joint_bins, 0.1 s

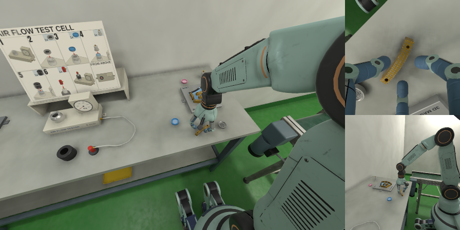R joints 4 1 123 1 45 -26, 352 -23 851, -1 0 -100, 93 38 -1, 40, tips 0 -28 147, 24 14 146, -24 14 147. Torso joints 122. Base. Head -14 52. Camera 62 192 1364, 60 -15 -79, -24 -97 0

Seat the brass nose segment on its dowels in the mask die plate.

128 130 129 128 125 128 57 128 128 128 128 128 128 128 128 128 128 128 128 128 128 128
